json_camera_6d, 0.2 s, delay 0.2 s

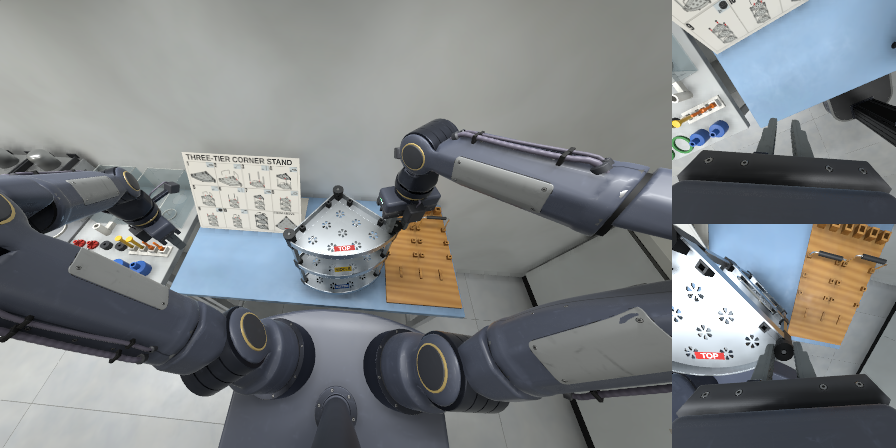R 145 3 535, 0 55 84, 98 -18 12, 26. L -447 51 630, 0 55 84, 82 48 -31, 20. Base. Camera 785, 0 -55 -83
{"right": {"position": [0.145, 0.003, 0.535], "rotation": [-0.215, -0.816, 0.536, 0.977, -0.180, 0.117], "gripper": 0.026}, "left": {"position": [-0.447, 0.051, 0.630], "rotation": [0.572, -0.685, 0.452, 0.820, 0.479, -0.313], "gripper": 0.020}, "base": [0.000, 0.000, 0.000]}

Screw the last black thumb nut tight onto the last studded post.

{"right": {"position": [0.145, 0.006, 0.538], "rotation": [0.617, -0.658, 0.432, 0.787, 0.514, -0.342], "gripper": 0.020}, "left": {"position": [-0.447, 0.051, 0.630], "rotation": [0.574, -0.684, 0.450, 0.819, 0.480, -0.314], "gripper": 0.020}, "base": [0.000, 0.000, 0.000]}
